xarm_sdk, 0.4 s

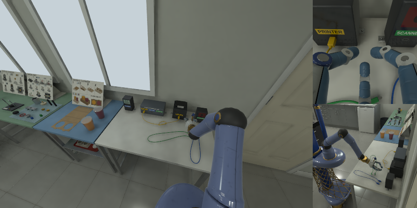R 700 12 96, 89 0 -45, -23 -86 -45, 22, tips 0 -19 147, 16 10 146, -16 9 146. Base. Camera 25 169 778, 77 16 -62, 20 -98 0
arm.set_servo_cartesian([699.9, 11.8, 96.3, -135.1, -50.4, -52.5])
arm.set_gripper_position(131)
arm.move_thumb(0.0, -19.4, 146.8)
arm.move_index(16.1, 9.6, 146.3)
arm.move_middle(-16.2, 9.1, 146.2)
base.move(0.0, 0.0, 0.0)

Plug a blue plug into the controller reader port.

arm.set_servo_cartesian([688.8, -8.8, 93.1, -163.2, -58.6, -30.8])
arm.move_thumb(0.0, -19.5, 146.0)
arm.move_index(16.9, 9.1, 146.3)
arm.move_middle(-16.5, 9.3, 146.3)
